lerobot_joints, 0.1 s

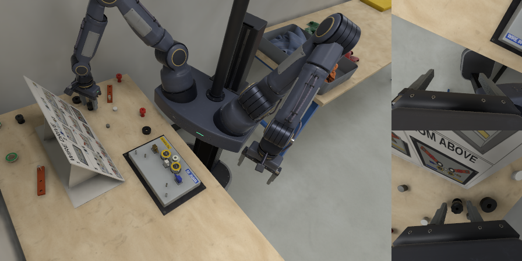R joints 20 31 -25 114 -5 24 -48, 332 -432 878, 0 0 -100, 21 -98 0, 48. L joints -10 -5 -35 138 -32 42 -2, 241 329 995, 0 0 -100, 0 -100 0, 110. Torso joints 583. Base. Camera 835 332 1791, -59 -26 -77, -56 82 15
{"right_j1.pos": 20.0, "right_j2.pos": 31.3, "right_j3.pos": -25.3, "right_j4.pos": 113.5, "right_j5.pos": -5.3, "right_j6.pos": 24.4, "right_j7.pos": -47.9, "right_grip.pos": 43, "left_j1.pos": -10.0, "left_j2.pos": -5.2, "left_j3.pos": -35.3, "left_j4.pos": 137.7, "left_j5.pos": -32.3, "left_j6.pos": 42.3, "left_j7.pos": -2.0, "left_grip.pos": 100, "t1.pos": 583.4, "forward.pos": 0.0, "left.pos": 0.0, "turn_left.pos": 0.0}

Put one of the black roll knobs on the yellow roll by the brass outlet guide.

{"right_j1.pos": 20.0, "right_j2.pos": 31.3, "right_j3.pos": -25.3, "right_j4.pos": 113.5, "right_j5.pos": -5.4, "right_j6.pos": 24.4, "right_j7.pos": -47.9, "right_grip.pos": 13, "left_j1.pos": -10.0, "left_j2.pos": -5.2, "left_j3.pos": -35.3, "left_j4.pos": 137.7, "left_j5.pos": -32.3, "left_j6.pos": 42.3, "left_j7.pos": -2.0, "left_grip.pos": 100, "t1.pos": 583.4, "forward.pos": 0.0, "left.pos": 0.1, "turn_left.pos": 0.0}
